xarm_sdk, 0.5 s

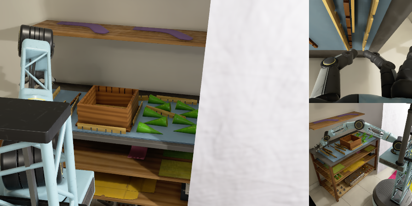R 1026 409 87, 56 6 -82, 0 100 7, 14, tips 0 -20 176, 30 125 157, 0 18 178, -30 125 157. Base. Camera -562 -349 781, 90 7 -43, 10 -99 4
arm.set_servo_cartesian([1025.9, 409.5, 87.4, 174.9, 34.1, 177.4])
arm.set_gripper_position(80)
arm.move_thumb(0.0, -19.9, 175.5)
arm.move_index(30.3, 124.9, 156.7)
arm.move_middle(0.0, 17.6, 177.8)
arm.move_ring(-30.3, 124.9, 156.7)
base.move(0.0, 0.0, 0.0)

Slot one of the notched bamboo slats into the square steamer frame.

arm.set_servo_cartesian([1042.3, 423.3, 82.5, 174.2, 36.1, 177.0])
arm.move_thumb(0.0, -19.9, 175.6)
arm.move_index(30.3, 125.2, 156.5)
arm.move_middle(0.0, 17.9, 178.0)
arm.move_ring(-30.3, 125.2, 156.5)
